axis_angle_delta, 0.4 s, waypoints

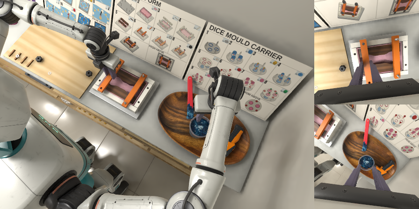R 515 -363 212, 0 0 -100, 63 -78 0, 45. L 452 88 86, 0 -1 -100, 17 -99 1, 23. Base. Camera 238 -361 962, 25 21 -94, 64 -77 0

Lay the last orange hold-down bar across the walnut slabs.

right position: 0.0 0.0 0.0
left position: 0.0 0.0 -1.9; rotation: -0.08 -1.00 0.01 0.1; gripper: 0.0
base: 0.0 0.0 0.0
